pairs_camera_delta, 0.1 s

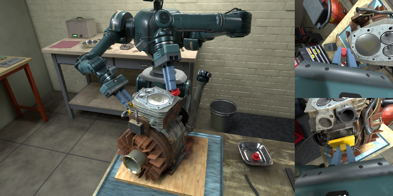R -72 24 861, 65 76 -3, -57 46 -68, 17. L 75 -37 669, 16 99 0, -28 4 96, 16. Base. Camera 697, -5 -85 -52

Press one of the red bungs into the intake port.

R: position x=+2 y=+1 z=-1 rotation rx=+0.0 ry=-0.1 rz=+0.0 grip=-16 | L: position x=+0 y=+0 z=+0 rotation rx=+0.0 ry=-0.1 rz=+0.0 grip=-16 | base forward=+0 left=+0 turn_left=+0.0
